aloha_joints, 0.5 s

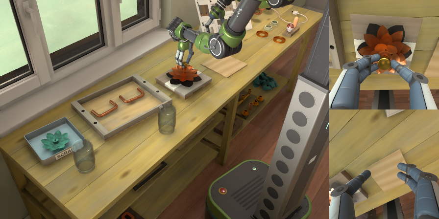R joints 6 34 47 41 -75 93, 675 -211 169, 0 0 -100, -31 -95 0, 59, tips 0 -39 145, 12 38 147, -12 37 147. L joints -5 17 68 39 -79 94, 568 109 131, 0 1 -100, 9 -100 -1, 22, tips 0 21 145, 12 -17 147, -12 -17 147. Torso joints 793. Base. Camera -542 1098 1059, 60 -47 -64, -61 -79 1
[-0.092, 0.290, 1.187, 0.685, -1.385, 1.649, 0.17, 0.000, 0.021, 0.145, 0.012, -0.017, 0.147, -0.012, -0.017, 0.147, 0.100, 0.595, 0.817, 0.708, -1.312, 1.631, 0.47, 0.000, -0.039, 0.145, 0.012, 0.038, 0.147, -0.012, 0.037, 0.147, 0.793, 0.000, 0.000, 0.000]

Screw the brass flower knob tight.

[-0.156, 0.582, 0.721, 0.345, -1.910, 0.536, 0.05, 0.000, 0.016, 0.144, 0.012, -0.013, 0.145, -0.012, -0.013, 0.145, 0.100, 0.597, 0.814, 0.708, -1.312, 1.631, 0.48, 0.000, -0.039, 0.145, 0.012, 0.038, 0.147, -0.012, 0.038, 0.147, 0.792, 0.000, 0.000, 0.000]
